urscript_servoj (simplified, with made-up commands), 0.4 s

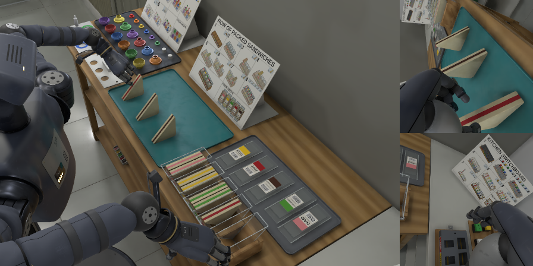R joints -15 131 24 121 96 -49 55, 492 -275 303, 0 0 -100, 100 0 0, 96, tips 15 -12 123, 21 106 124, 4 106 125, -13 107 122, -28 104 102. L joints 81 132 -105 96 145 -56 -133, 208 629 96, 43 25 -87, -51 86 0, 21, tips 15 -22 124, 15 -72 125, 6 -43 74, -10 -40 66, -22 -39 60. Torso joints 700. Base. Camera 492 -704 1111, 1 71 -71, 100 -1 0
right: servoj([-0.2613, 2.2816, 0.4185, 2.1050, 1.6726, -0.8489, 0.9580])
right: rq_move(0)
right: set_thumb([0.015, -0.012, 0.123])
right: set_index([0.021, 0.106, 0.124])
right: set_middle([0.004, 0.106, 0.125])
right: set_ring([-0.013, 0.107, 0.122])
right: set_little([-0.028, 0.104, 0.102])
left: servoj([1.4208, 2.2989, -1.8317, 1.6673, 2.5299, -0.9841, -2.3159])
left: rq_move(199)
left: set_thumb([0.015, -0.022, 0.124])
left: set_index([0.015, -0.072, 0.125])
left: set_middle([0.006, -0.043, 0.074])
left: set_ring([-0.010, -0.040, 0.066])
left: set_little([-0.022, -0.039, 0.060])
set_torso([0.700])
set_base([0.000, 0.000, 0.0000])

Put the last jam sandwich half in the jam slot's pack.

right: servoj([-0.2606, 2.2806, 0.4179, 2.1055, 1.6724, -0.8491, 0.9576])
left: servoj([1.4935, 2.2524, -1.9460, 1.6174, 2.5246, -0.9418, -2.3644])
left: rq_move(215)
left: set_thumb([0.015, -0.026, 0.124])
left: set_index([0.015, -0.067, 0.125])
left: set_ring([-0.010, -0.040, 0.065])
left: set_little([-0.021, -0.039, 0.060])
